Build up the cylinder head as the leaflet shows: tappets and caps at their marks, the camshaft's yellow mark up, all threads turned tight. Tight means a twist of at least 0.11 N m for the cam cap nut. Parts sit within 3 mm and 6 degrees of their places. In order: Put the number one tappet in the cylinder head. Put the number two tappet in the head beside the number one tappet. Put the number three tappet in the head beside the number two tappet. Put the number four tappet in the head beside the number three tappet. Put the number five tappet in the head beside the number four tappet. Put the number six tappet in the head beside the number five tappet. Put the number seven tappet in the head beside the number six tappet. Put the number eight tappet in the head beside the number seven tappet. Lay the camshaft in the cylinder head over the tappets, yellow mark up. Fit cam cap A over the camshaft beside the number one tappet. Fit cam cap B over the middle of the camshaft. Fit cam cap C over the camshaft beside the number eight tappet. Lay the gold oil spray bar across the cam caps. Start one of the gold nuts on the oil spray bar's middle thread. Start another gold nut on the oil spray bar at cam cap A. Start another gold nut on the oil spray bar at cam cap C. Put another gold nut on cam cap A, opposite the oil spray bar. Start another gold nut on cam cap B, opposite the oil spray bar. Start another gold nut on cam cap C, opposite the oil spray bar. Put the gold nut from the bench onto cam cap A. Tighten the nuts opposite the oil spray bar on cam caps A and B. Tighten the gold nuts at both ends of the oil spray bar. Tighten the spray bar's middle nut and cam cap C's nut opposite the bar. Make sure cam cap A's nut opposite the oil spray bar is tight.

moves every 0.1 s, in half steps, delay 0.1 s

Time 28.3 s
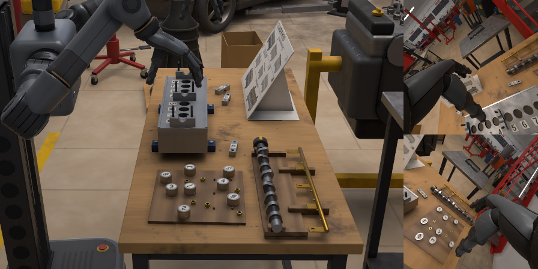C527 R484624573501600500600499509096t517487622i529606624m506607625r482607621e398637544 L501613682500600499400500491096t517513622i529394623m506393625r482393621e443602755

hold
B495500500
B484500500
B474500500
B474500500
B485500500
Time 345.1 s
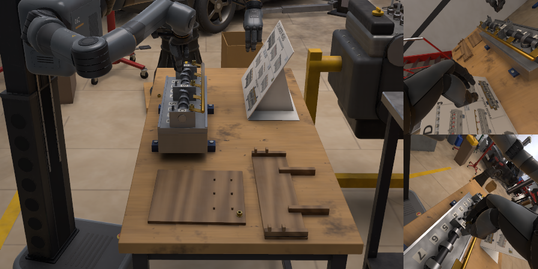C527 R482658685509600503477499597003t516538622i525558623m506557624r486543556e433618591 L547658748501600499497501600020t517471623i525435625m506435624r487460567e466615799

R487544527509478502500
R494534509504488501500
R496516503 L500498498
R500502500502500500500
hold
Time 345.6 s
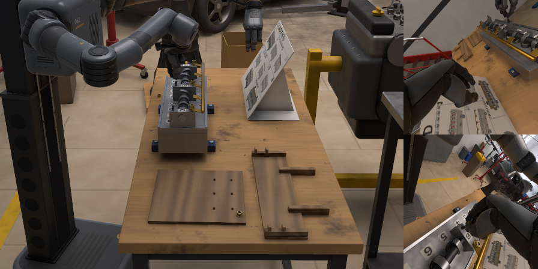C527 R480665689508599508467495594003t516538622i525558623m506557624r486543556e435624593 L548658748501600500497501600020t517471623i525435625m506435624r487460567e466615799

hold
R504506497500500502500
R506514499
R504514499
R502512500
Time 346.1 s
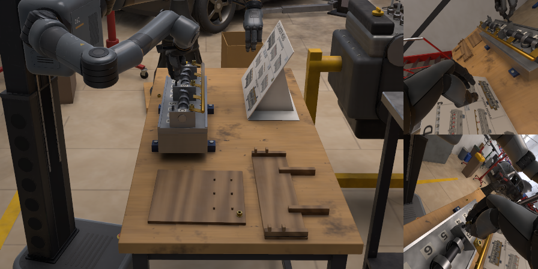C527 R481667689506599509467494594003t516538622i525558623m506557624r486543556e435625594 L548658748501600500497501600020t517471623i525435625m506435624r487460567e466615799

R500512500
R500512500
hold
Rt503518493m500488493
L500500502
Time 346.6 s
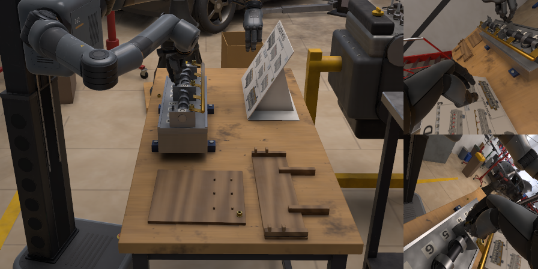C527 R481669689507599509467494594003t516538622i525558623m506557624r486543556e435626594 L547658748501600500497501600020t517471623i525435625m506435624r487460567e466615799

hold
hold
R498504502
R496508503
R498508502500506500500i499489496m500491495
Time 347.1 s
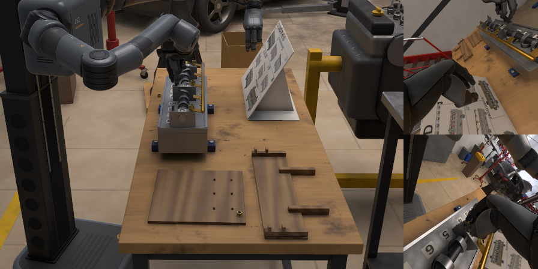C527 R481670689507599508467494594002t517538622i525558623m506555622r486543556e435626594 L548658748501600500497500600020t517471623i525435625m506435624r487460567e466615799

R498506502500514500500t502519492m500492496
R496504503500530500500e484488483
R498504502500548500500
R498504502498562500500
R498504502500568500500
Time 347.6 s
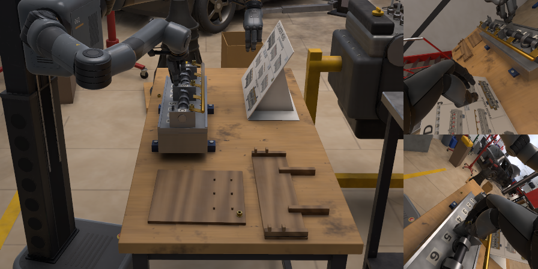C527 R481670689509599505501495600002t517538622i524558623m506555622r486543556e430623589 L547658748501600500497501600020t517471623i525435625m506435624r487460567e466615799

R499502504502568500500
R499502504502564500500
R499502504500562500500
R499502506500566500500
R499502506500572500500
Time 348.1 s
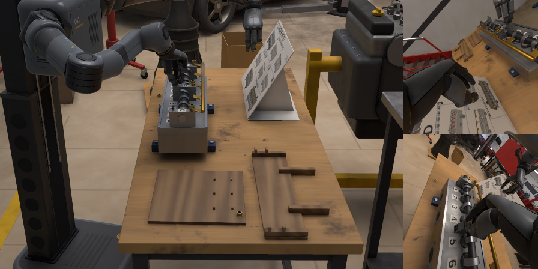C527 R481670689511599499558495581002t517537622i524557623m506555622r486543556e426628587 L547658748501600500497500600020t517471623i525435625m506435624r487460567e466615799

R501502506500578500500
R501502506500586500500m500493497
R503502505500596500500
R503502505500602500500e564538591 L500502502
R505502505498604498500e566526601
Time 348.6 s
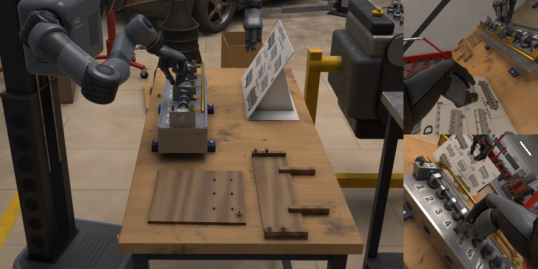C527 R481670690507599493598494521002t516537622i524557623m506555622r486543556e434637597 L547658748501600500497500600020t517471623i525435625m506435624r487460567e466615799

R505502505498592498500e559496590
R505502505498576500500t502519493i499491497m500494497e560430563 L502500500
R505498503500548500500e546408535
R502492502
R502492502500504500500t503518493i499492497e507474503
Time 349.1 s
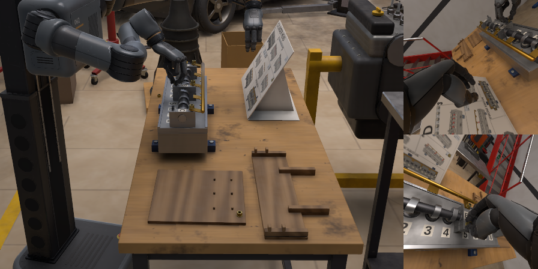C527 R481670691502599489590494457003t515537622i524557624m506556623r486543556e450628616 L547658748501600500497500600020t517471623i525435625m506435624r487460567e466615799

Rt504516494e503488504
Rt504515494i499493497m500494497
Rt503514495
R502494502t502512496i500494498m500495498
Rt501505498i500497499m500498499
Rt500499500i500501500m500501500
